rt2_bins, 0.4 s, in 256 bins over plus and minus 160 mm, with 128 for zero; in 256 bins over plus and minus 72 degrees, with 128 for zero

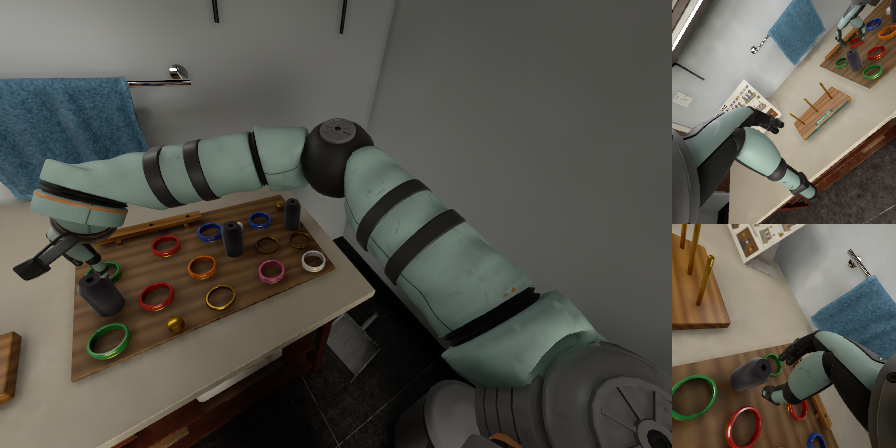R 611 68 131, -1 0 -100, 88 48 -1, 43, tips 13 14 105, 18 68 105, 4 72 105. L 337 402 305, -1 0 -100, -100 0 1, 81, tips 13 10 103, 18 -89 104, 3 -90 105. Base. Head -37 31. Camera 190 -52 520, 55 -51 -66, -58 -80 14

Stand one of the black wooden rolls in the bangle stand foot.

0 136 138 118 128 128 128 68 127 119 128 128 133 128 128 130 128 128 128 128 128 128 128 0 128 128 128 128 128 128 128 128 128 128 128 128 128 128
